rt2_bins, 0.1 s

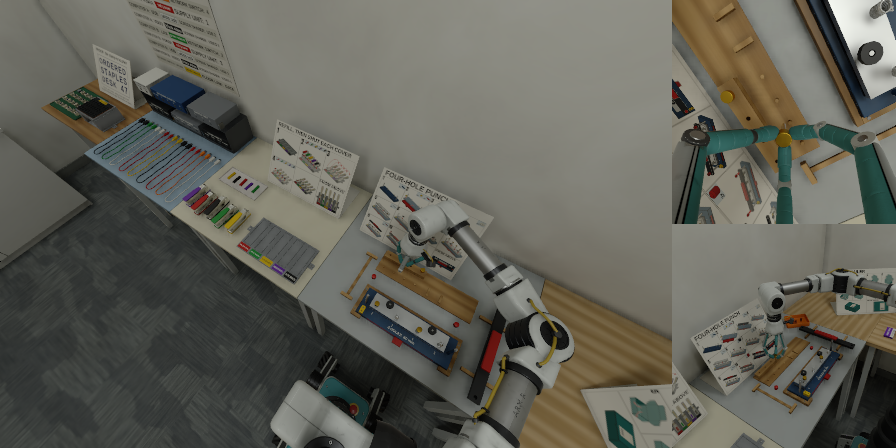R 568 45 116, 1 1 -100, -49 87 0, 11, tips 0 -12 197, 10 7 198, -10 6 198. Base. Camera 95 33 1042, 45 29 -85, 54 -84 0

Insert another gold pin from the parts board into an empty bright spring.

0 112 121 131 128 128 128 220 128 128 128 128 128 128 128 128 128 128 128 128
